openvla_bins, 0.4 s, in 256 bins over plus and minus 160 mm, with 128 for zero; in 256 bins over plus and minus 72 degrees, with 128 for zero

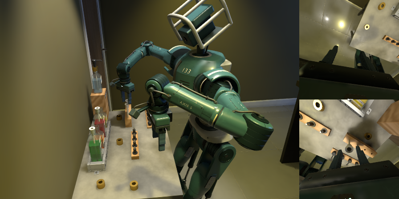R -141 9 1441, 4 89 45, -76 -26 59, 42. L 31 143 820, 3 90 44, -25 -42 87, 68. Base. Camera 821, -3 -89 -45

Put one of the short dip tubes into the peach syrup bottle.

128 135 132 128 128 129 97 128 128 128 128 128 128 157 128 128 128
